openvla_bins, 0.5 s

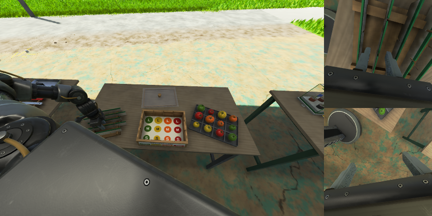R 513 2 214, 0 62 79, 78 -50 39, 110. L -405 120 744, 0 61 79, -24 -77 60, 36. Base. Head 26 52. Camera 719, 0 -62 -79

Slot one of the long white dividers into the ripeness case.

128 128 128 128 128 128 255 128 134 136 128 128 128 45 128 128 128 128 128
